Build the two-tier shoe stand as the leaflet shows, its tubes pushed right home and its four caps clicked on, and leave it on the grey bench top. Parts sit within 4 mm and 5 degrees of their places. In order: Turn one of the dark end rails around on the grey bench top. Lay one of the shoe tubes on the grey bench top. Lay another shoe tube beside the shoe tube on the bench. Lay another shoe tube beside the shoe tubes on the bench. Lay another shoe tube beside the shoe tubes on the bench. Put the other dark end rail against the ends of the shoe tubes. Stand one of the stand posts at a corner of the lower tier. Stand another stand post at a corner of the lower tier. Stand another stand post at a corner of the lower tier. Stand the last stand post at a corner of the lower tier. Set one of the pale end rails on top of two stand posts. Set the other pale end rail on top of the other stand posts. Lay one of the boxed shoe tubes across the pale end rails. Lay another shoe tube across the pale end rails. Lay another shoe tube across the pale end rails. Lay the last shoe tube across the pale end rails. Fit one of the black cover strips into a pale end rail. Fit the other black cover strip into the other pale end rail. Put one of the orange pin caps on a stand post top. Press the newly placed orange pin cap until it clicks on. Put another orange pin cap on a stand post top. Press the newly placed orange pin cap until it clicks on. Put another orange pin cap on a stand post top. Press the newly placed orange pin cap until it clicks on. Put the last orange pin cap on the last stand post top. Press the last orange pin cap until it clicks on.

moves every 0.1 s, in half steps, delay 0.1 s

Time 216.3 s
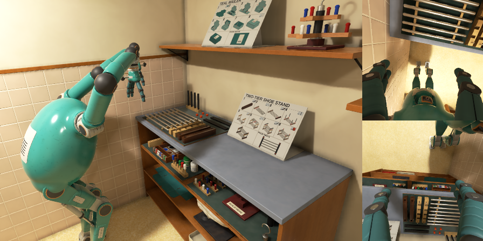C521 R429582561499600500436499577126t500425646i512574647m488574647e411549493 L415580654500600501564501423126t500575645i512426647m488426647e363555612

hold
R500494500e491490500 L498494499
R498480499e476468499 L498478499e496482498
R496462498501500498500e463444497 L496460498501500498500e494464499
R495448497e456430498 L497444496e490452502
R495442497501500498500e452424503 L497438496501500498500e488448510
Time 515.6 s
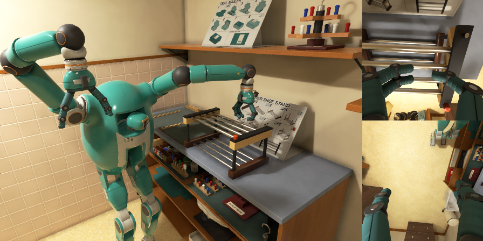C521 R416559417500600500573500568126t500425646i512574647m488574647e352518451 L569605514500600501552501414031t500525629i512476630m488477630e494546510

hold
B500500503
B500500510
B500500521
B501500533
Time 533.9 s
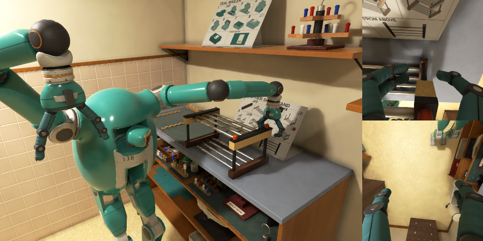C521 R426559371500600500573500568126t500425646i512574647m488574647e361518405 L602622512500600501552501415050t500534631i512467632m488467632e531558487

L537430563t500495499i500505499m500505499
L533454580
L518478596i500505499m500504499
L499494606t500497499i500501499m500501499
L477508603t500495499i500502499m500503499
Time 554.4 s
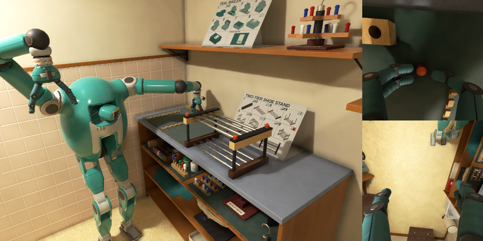C521 R369559457500600500573500569126t500425646i512574647m488574647e305517490 L522657690500600501553501415032t500525630i512476631m488476630e489584623

L500518500
hold
Lm500500501
hold
Lt500495500i500504501m500503501
L500504498m500504501
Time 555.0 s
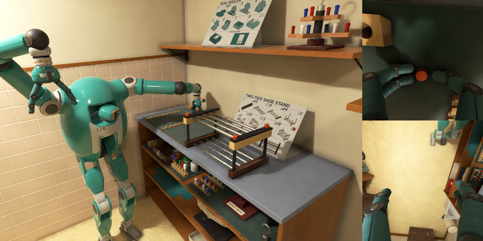C521 R369559457500600500573500569126t500425646i512574647m488574647e305517490 L521661690500600501553501415032t500526629i512476630m488476630e489586624

L500500498i500505501m500504501
Lt500497500i500505500m500505500
Lt500498500i500505500m500505500
L502500498t500498500i500505500m500505500
Lt500497500i500505500m500505500
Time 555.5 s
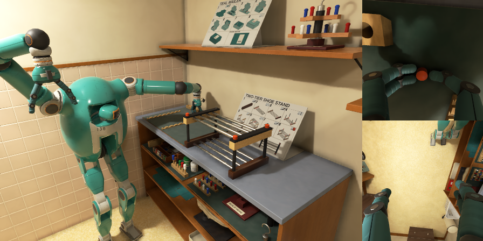C521 R369559457500600500573500569126t500425646i512574647m488574647e305518490 L521660690500600501553501415021t500520629i512482630m488482630e489586623

Lt500497500i500505500m500505500
Lt500496500i500505500m500505500
Lt500496500i500505500m500505500
Lt500501500i500500499m500505500
L500498500t500499499i500502499m500501499
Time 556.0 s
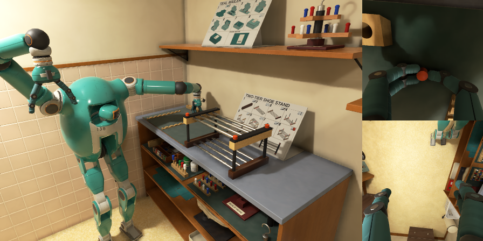C521 R369559457500600500573500569126t500425646i512574647m488574647e305517490 L522660690500600501553501415012t500517630i512487631m488488631e489586624

L500478498t500496497i500503498m500502498
L501452494t500494496i500504498
L504428477t500496498i500503499
L505416459t500496498i500505498m500504498
L506408448t500496499
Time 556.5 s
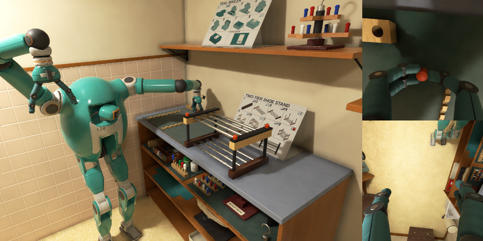C521 R369559457500600500573500569126t500425646i512574647m488574647e305517490 L522651687500600501553500415011t500516628i512488630m488488630e489581620

L507408446t500495499m500505498
L507408446t500494498i500506498
L507408446i500506497
L509408444m500505497
L508414440
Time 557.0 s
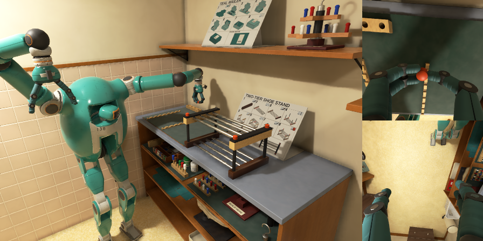C521 R369559457500600500573500569126t500425646i512574647m488574647e305517490 L524626673500600501553501415010t500516629i512488631m488489631e488567607

L510428427
L512444413
L515468402500502500500
L516486398
L517496394
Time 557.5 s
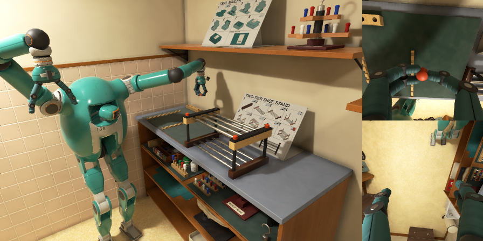C521 R369559457500600500573500569126t500425646i512574647m488574647e305517490 L527609652501600501553501415010t500516629i512488631m488489631e483559591

L515498394
L515500394498500500500
L517500394
L517500394
L515500394
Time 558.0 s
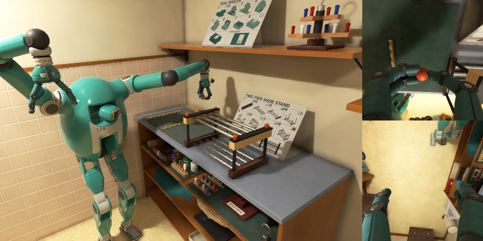C521 R369559457500600500573500569126t500425646i512574647m488574647e305517490 L532609624501600501553500415010t500516629i512488631m488489631e475560574

L515500394
L515500392
L516500396500502500500
L515500402
L512500423
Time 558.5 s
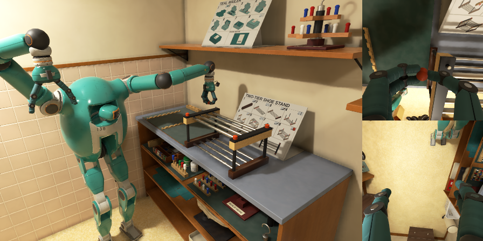C521 R369559457500600500573500569126t500425646i512574647m488574647e305517490 L536609595501600501552501415010t500516629i512488631m488489631e468561564

L507500446
L506500473
L503500491
L500500500
hold
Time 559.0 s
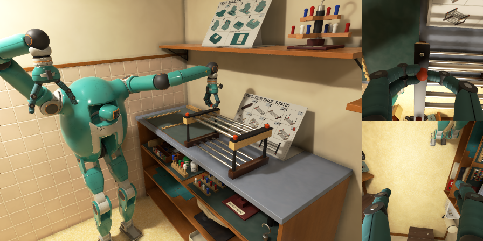C521 R369559457500600500573500569126t500425646i512574647m488574647e305517490 L538609582501600501552501415010t500516629i512488631m488489631e466562562

L502500502
L514502510502500500500
L525504518504500499500
L530504523504500501500
L528504520504500501500
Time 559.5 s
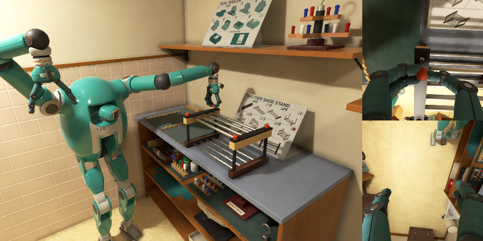C521 R369559457500600500573500569126t500425646i512574647m488574647e305518490 L540609584501600502552502415010t500516629i512488631m488489631e468562564

L516508512
L507512503
L502516500
L500516500
L500512500
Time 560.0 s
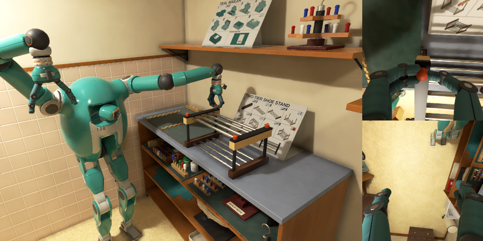C521 R369559457500600500573500569126t500425646i512574647m488574647e305518490 L544612587500600504552504415010t500516629i512488631m488489631e472564568

hold
hold
Lt500498499i500504498m500503498
Lt500500501i500501500m500500501
Lt500502500i500498500m500498500
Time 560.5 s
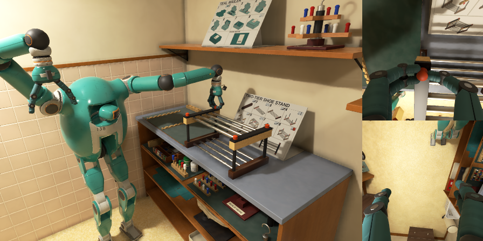C521 R369559457500600500573500569126t500425646i512574647m488574647e305517490 L544613587500600504552504415010t500516629i512488631m488489630e472565568

Lt500503500i500497500m500497500
Lt500504500i500495500m500495500
Lt500507500i500491500m500490500
Lt500514500i500486500m500486500
Lt500514500i500489500
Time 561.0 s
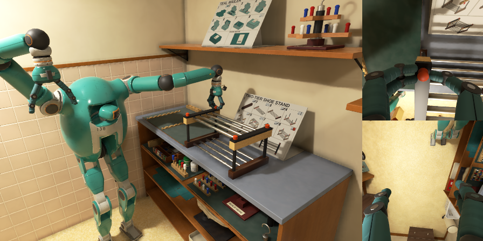C521 R369559457500600500573500569126t500425646i512574647m488574647e305518490 L544613587500600504552503415023t500522629i512481631m488482631e472565568

Lt500507500
Lt500500501
L500506502t500502501i500494501m500494501
L505518503496500501500t500503501
L507530503494500501500t500503501
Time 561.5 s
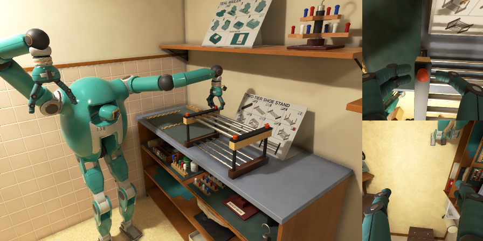C521 R369559457500600500573500569126t500425646i512574647m488574647e305517490 L544614587500600504552503415045t500532630i512470631m488470631e472565567

L505538505
L502544502498500498500
L502552500
L502552500
L500542500
